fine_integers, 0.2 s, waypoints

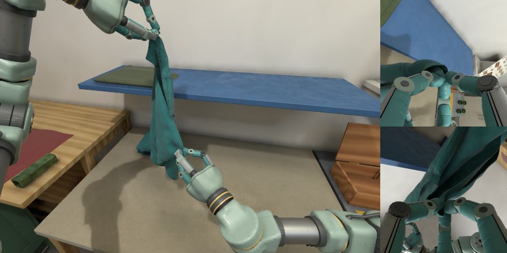R 484 144 289, 65 74 18, -72 67 -17, 0, tips 0 -9 143, 5 4 141, -5 5 142. L 560 229 586, 75 -49 -45, 41 -20 89, 0, tips 0 10 144, 5 -5 142, -5 -2 141. Base. Head 14 32. Camera 113 24 618, 82 21 -53, 25 -97 0
48355,14379,28911,-6973,12298,5627,0,0,-943,14336,484,440,14100,-548,524,14156,56030,22925,58563,18125,10462,5832,0,0,1011,14397,501,-478,14221,-482,-167,14136,0,0,0,2511,5506

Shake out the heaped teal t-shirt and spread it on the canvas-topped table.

48072,11284,29578,-7753,12608,4952,1104,0,787,13290,-1414,-776,12590,1453,-780,12554,55915,22900,57783,18107,10816,5666,1394,0,-925,13163,-1627,898,12439,1545,898,12483,5,-3,-3,2515,5511
